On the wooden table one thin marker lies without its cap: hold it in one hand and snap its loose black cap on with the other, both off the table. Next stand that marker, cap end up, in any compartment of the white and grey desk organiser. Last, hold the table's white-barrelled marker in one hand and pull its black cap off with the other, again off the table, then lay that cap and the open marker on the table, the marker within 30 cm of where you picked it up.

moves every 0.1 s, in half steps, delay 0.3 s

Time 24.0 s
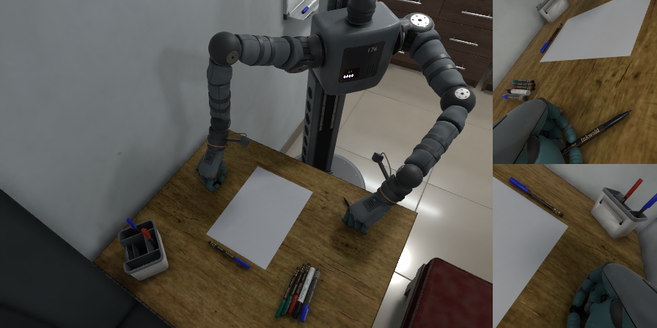C552 R453725406509599494445500416001t517534605i519557607m506543572r490540564l479539557e472614434 L559725368501600497593500536000t518464605i519444607m507457572r490460564l479461557e624659423

Ri500496499m500500497r500500497l500500498 Li501508496m500500497r500500497
R501498502t500504498i500495498m500500497r500500497l500500498 L501498502t501492496m500500497r500500497l500500498
R501488502t500505498m500500497l500500498 L501488502m500500497l500500498
R501478502m500500497r500501497l500501498 L502478503
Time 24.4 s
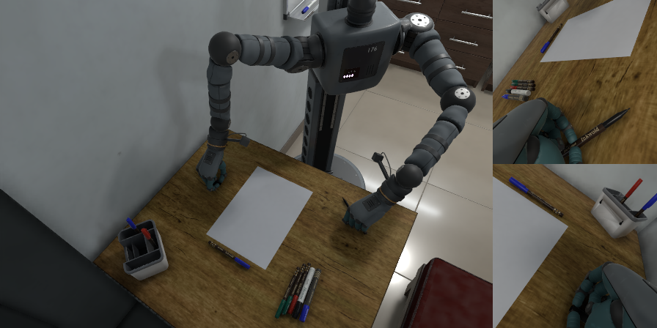C552 R453725406509599494445500416000t518535606i519556607m506543568r490540561l479540555e472614434 L559725368501600497593500536000t517464606i519444608m507457568r490460561l479460554e624659423

R504468502m500500497 L502468503i501509495m500500497r500499498l500499498
R507462503502500499500i501494497m500501498l500501499 L499462503
R514462500506502494500m500501498r499501499l500501499 L495460503498502501500
R525462498508506487500m500501499 L492462506t501493497m500499499r499499499l500499499
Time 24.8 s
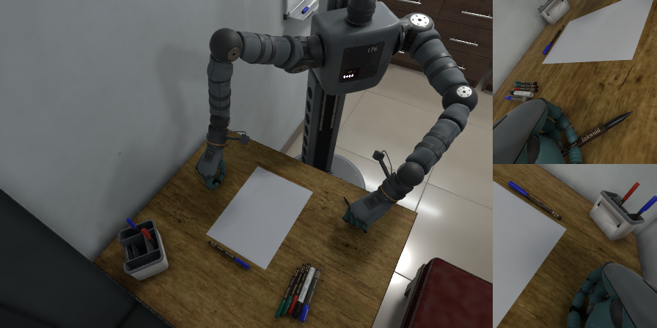C552 R453721406509599494445500416000t517535606i519556608m506544565r490541557l479540552e474610435 L560721368501600497593500536000t518464605i519444608m507457565r491460558l479460552e625656423

R537462497511510483500t500506498r499501499l500501499 L486462504497502502500
R545464496513512479500r500502499 L482464505498502504500
R554468495515512476500 L480464506498504504500m500499500r500498499
R556468494518514473500t501507497i501493496 L478466507498504504500
